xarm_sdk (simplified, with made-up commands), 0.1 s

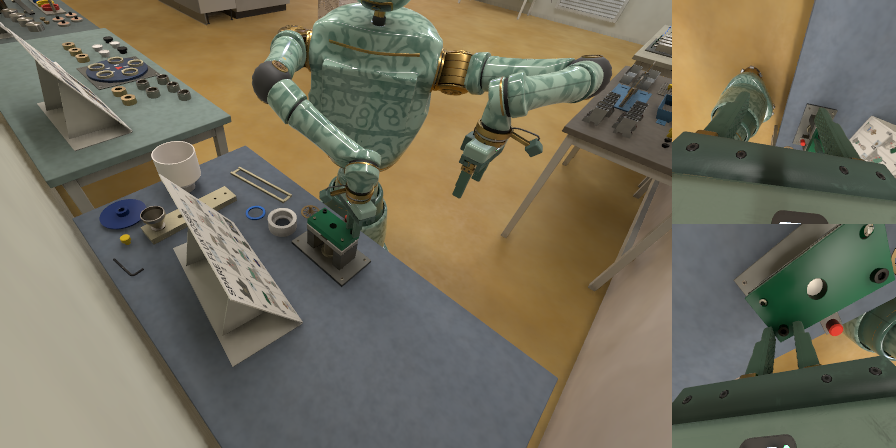R 482 55 140, 0 0 -100, -78 -63 0, 24. L 435 300 328, 0 0 -100, 86 -51 0, 81. Base. Camera 1089 104 792, -68 -11 -73, -23 97 7
right.set_servo_cartesian([482.3, 54.8, 140.0, -179.9, 0.0, -51.0])
right.set_gripper_position(182)
left.set_servo_cartesian([434.8, 300.1, 327.9, -179.9, 0.0, 59.0])
left.set_gripper_position(629)
base.move(0.0, 0.0, 0.0)

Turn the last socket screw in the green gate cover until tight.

right.set_servo_cartesian([482.8, 54.9, 140.5, -179.9, 0.1, -46.0])
